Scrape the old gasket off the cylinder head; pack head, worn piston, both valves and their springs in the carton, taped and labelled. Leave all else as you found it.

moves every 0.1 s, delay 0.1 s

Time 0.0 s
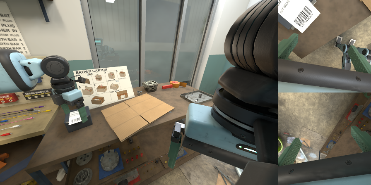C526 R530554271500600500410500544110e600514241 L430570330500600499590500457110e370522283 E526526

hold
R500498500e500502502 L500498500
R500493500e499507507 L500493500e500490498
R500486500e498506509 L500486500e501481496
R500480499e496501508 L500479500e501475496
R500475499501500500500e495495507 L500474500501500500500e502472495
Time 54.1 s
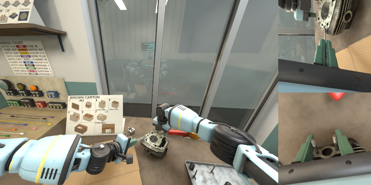C523 R537637371500600500577500436046e575570305 L497610339559544568471590467001e397554279 E493523

L515484516496501503500
L531495536
L538504545
L536506543499500501500
L520514524
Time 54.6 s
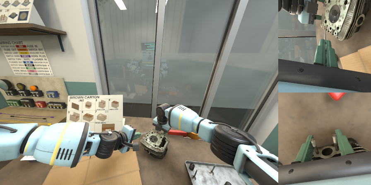C523 R537637371500600500577500436046e575570304 L505606349557550565467587463001e409545284 E493523

L502521504
L490517491e490515498
L485513484e484506495
L477511474e475499491
L473510464e471494488
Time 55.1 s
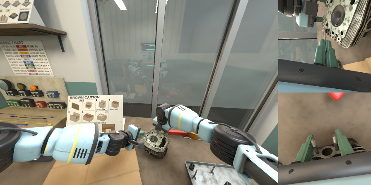C523 R537637371500600500577500436046e575570305 L508611352558546567469589465001e411553286 E493523

L470510460e468491485
L471508462e472488485
L481496473e484475490
L494483490e500463498
L515484517e525468512
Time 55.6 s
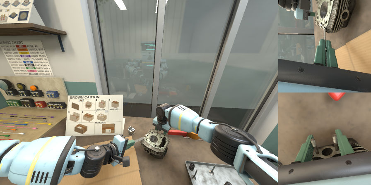C523 R537637371500600500577500436046e576570305 L494609336558546567470589465001e394552277 E493523

L532496537e542485521
L539503546e551496523
L536506543e549502519
L520515524e529513511
L501523504e505520503
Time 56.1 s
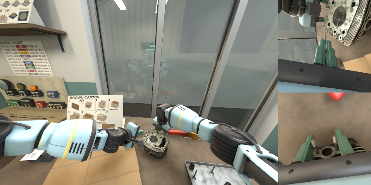C523 R537637371500600500577500436046e575570304 L509607353557550565467586462001e415545286 E493523

L490517492e490516498
L484513484e483506495
L477511473e475498491
L472510462e469494487
L469510457e467493484
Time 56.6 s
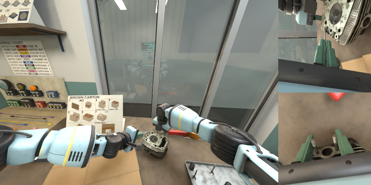C523 R537637371500600500577500436046e575570304 L505610349558546567469589466001e408553284 E493523

L469508460e469490483
L479496473e482476489
L493484490e500465498
L516483518e523471512
L533496538e543485522
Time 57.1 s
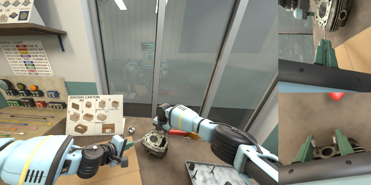C523 R538637371500600500577500436046e576570304 L494607335558548566469588464001e394548277 E493523

L540504547e552496524
L537504546e552500520
L520515525e529513511
L502522504e505520503
L490517490e487518497
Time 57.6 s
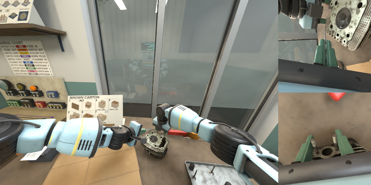C523 R537637371500600500577500436046e575570304 L511609355557551565466586462001e417547287 E493523

L485513483498499501500e481508494
L477511473e475499491
L471511461e469494487
L468511455e464493483
L469509458e469490483
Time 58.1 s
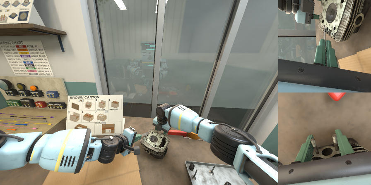C523 R537637371500600500577500436046e575570305 L502610345558546568470589466001e403554282 E493523

L479497471e482475489
L493484489e499463498
L518482517e524470513
L537496536e544486523
L545504545e557496526
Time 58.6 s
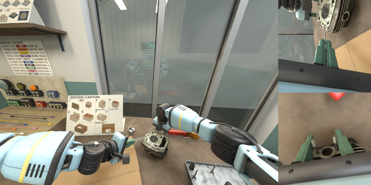C523 R537637371500600500577500436046e576570305 L497605337557549566468587463001e397547279 E493523

L542506543e555501521
L524515524e531512511
L503522503500500500500e506520503
L490517490e487518497
L484513483e483506495
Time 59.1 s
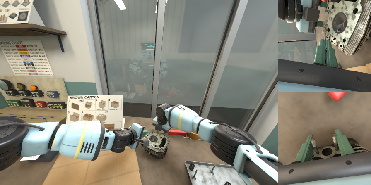C523 R537637371500600500577500436046e575570305 L513610353557550565467587463001e417550287 E493523

L477512473e475498491
L468513461e467494487
L465513456e465492484
L468510458e470488484
L480496472e483475490
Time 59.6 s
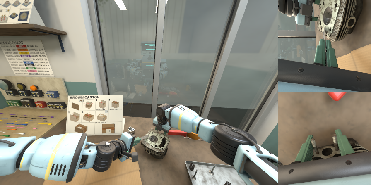C523 R537637371500600500577500436046e576570305 L501610339559545567470590467001e400556280 E493523

L494484491e500465499
L516485518e522470512
L533496539e543485522
L541504548e554495524
L538505546e551501519
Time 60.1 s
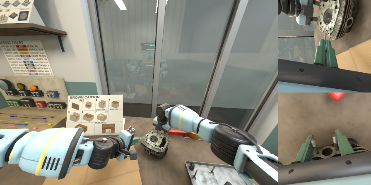C523 R537637371500600500577500436046e576570305 L503606340557550565467586462001e404547282 E493523

L521514526e529512510
L502523503e504520502
L490517490e488516497
L486513486e486507496
L490511489e493498498
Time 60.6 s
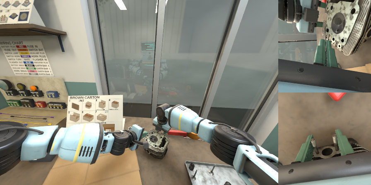C523 R537637371500600500577500436046e575570305 L513610352558548566468588465001e415553287 E493523

Le500493500
L495512494e503489501
Le505487502
Le505486502
Le505485502
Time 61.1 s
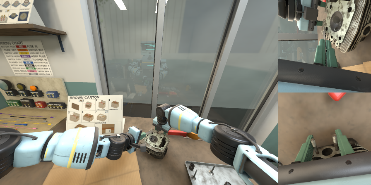C523 R537637371500600500577500436046e575570305 L511610350559545567470589466001e411556286 E493523

hold
L493511492
L480512480492504504500e484485494
L466513468491507502500e467486486
L461514463491508501500e459487480
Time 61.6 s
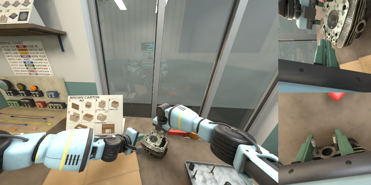C523 R537637371500600500577500436046e575570305 L506610346562545564470589466001e407556284 E493523

L464511464491509501500e463484479
L477498475491506502500e480471487
L493485490e500459499
L517485517e527463516
L534497538e548480527
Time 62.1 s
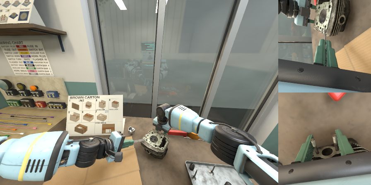C523 R538637371500600500577500436046e576570305 L495606336568549555467587463001e391550275 E493523

L541504549e559492529
L538506545e556499523
L521514525e531511512
L502522503e503521502
L490518491e487519497
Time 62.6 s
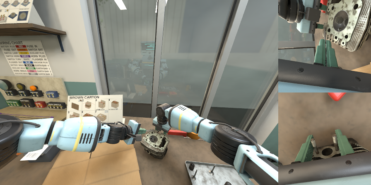C523 R537637371500600500577500436046e575570304 L511610355567551554466586462001e416547287 E493523

L484515484e481510494
L477513472e474499490
L469514460e465492484
L466514454e465489482
L470511457e469485482
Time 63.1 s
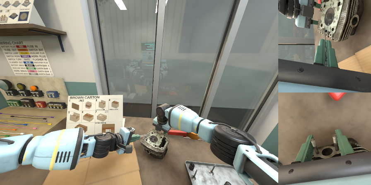C523 R537637371500600500577500436046e575570305 L501610344569545557470589466001e401556281 E493523

L482498471e484471490
L496485489e503458501
L517485517e527464516
L534496539e547480526
L542505548e558492528
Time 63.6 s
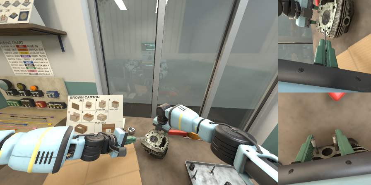C523 R537637371500600500577500436046e576570305 L499606340567550554467586462001e395547277 E493523

L540505546e557499523
L522514525e531513512
L503522503e503521502
L490517491e487517497
L484515483e481508494
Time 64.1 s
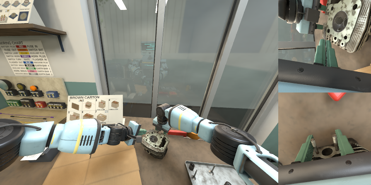C523 R537637371500600500577500436046e575570305 L512610355568549554467587464001e415550287 E493523

L477513472e474499490
L469513460e466493485
L465514453e463489481
L470511456e469485482
L481498470e484471490
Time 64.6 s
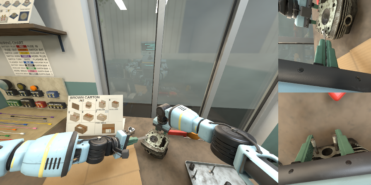C523 R537637371500600500577500436046e576570305 L498610340569545557470589466001e396557278 E493523

L496485488e502457501
L518485517e528463517
L535495539e548480527
L542504548e560490529
L540505546e557498523
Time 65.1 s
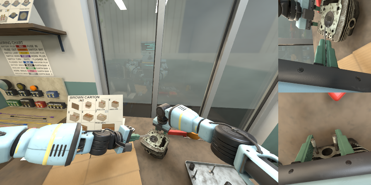C523 R537637371500600500577500436046e576570304 L504607345567551554466586462001e401547280 E493523

L523514526e534512513
L503523503e505521503
L491517491e488517497
L484515483e481509494
L477513471e472499489
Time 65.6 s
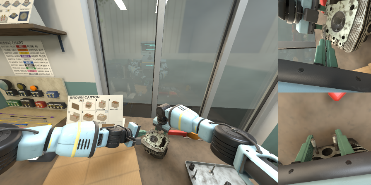C523 R537637371500600500577500436046e575570305 L511611353569547555468588465001e413553286 E493523

L470514460e466494485
L466514454e464489482
L469511456e468483482
L481498469e484471490
L495485489e502458501
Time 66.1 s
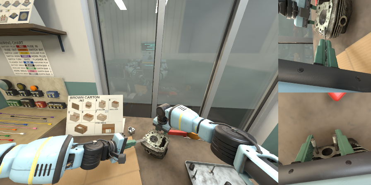C523 R537637371500600500577500436046e576570305 L496610335569545557470589466001e392558276 E493523

L517485517e528463517
L534496539e548480527
L542503549e558490528
L540506546e557498523
L522514526e533509512
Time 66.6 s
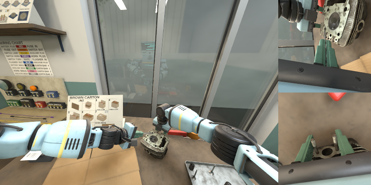C523 R537637371500600500577500436046e576570304 L509607350567551554466586462001e408547284 E493523

L503522504e504520502
L490517491e487519497
L484515482e481509494
L477513471e472499489
L470513459e465494485
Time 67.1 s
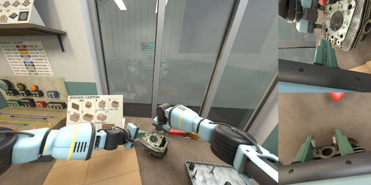C523 R537637371500600500577501436046e575570305 L509610351569546556469589465001e410555285 E493523

L466514453e464490482
L469511456e469487482
L481498470e482472489
L496485489e501459501
L521486514e527464517
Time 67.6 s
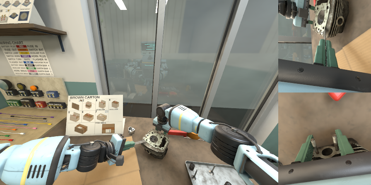C523 R538637371500600500577500436046e576570305 L495609334568547556469588464001e391556274 E493523

L541496534e550480528
L549503543e560492529
L546505541e559498523
L527514522e534510512
L505522502e506521503
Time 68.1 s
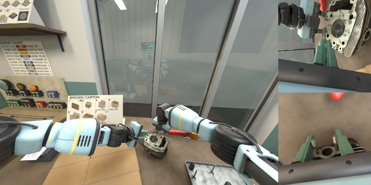C523 R537637371500600500577500436046e575570304 L516608352567551554465586462001e414548286 E493523

L491518490e488518497
L487515486e485508495
L490512488e493497498
Le501490501
Le505486502
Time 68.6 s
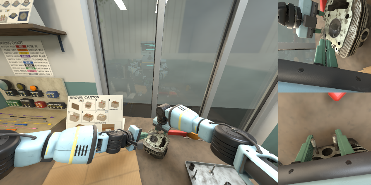C523 R537637371500600500577500436046e575570304 L514610350569546556470589465001e411557285 E493523

Le507483503
Le507482503
Le507481503
L495511491e504482502
L483512476496498507500e488485496
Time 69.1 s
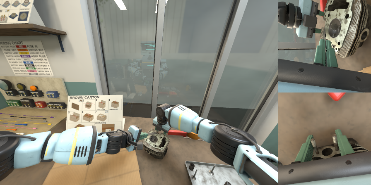C523 R537637371500600500577500436046e575570305 L513611349569545556470589465001e410558285 E493523

L470514460496495508500e473488489
L463516453496494508500e468489485
L466513456495495508500e473487486
L478500470494497507500e484475492
L493487490e501462502
